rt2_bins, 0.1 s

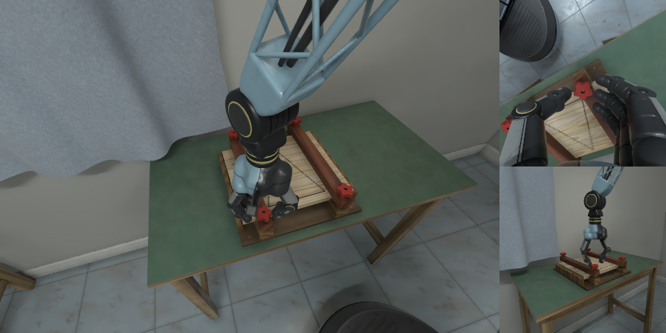R 563 171 918, 0 0 -100, 77 63 0, 40, tips 0 -32 175, 30 30 178, 0 31 178, -30 31 178. Base. Camera 330 337 1385, 58 -34 -74, -56 -83 -5

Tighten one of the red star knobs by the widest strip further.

0 128 128 126 128 128 129 188 128 128 128 128 128 128 128 128 128 128 128 128 128 128 128
